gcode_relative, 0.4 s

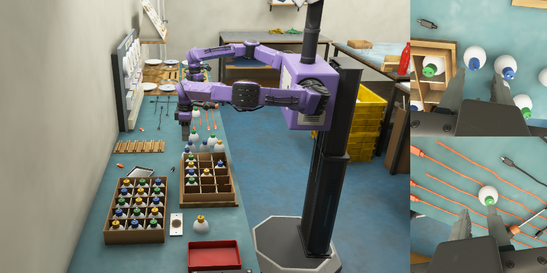R 552 -331 142, 0 0 -100, 71 -71 0, 27. L 559 124 109, 0 0 -100, 0 -100 0, 40. Base. Camera 422 1488 778, 4 -90 -44, -100 -4 1

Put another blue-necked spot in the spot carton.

T2 G91 G1 X-3.0 Y5.3 Z-42.2 A0.0 B0.0 C0.0 S39.8
